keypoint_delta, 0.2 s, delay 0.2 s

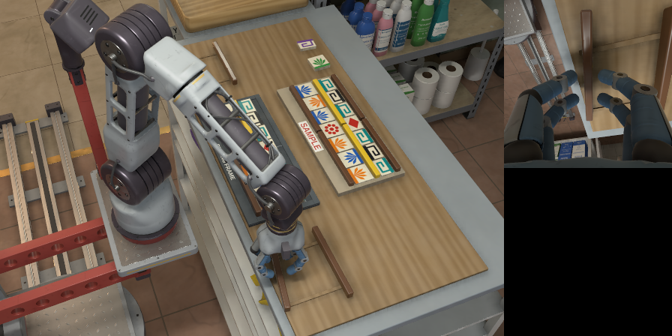R 60 1109 662, 0 100 0, 98 0 18, 26, tips 19 -21 147, 18 21 147, -18 21 146, -18 -21 146. Base. Camera 1165, 0 77 64, 100 0 0

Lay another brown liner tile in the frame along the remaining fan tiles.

R500511497497501504506500506t500501499i500500500m500499500r500500500 B500500500
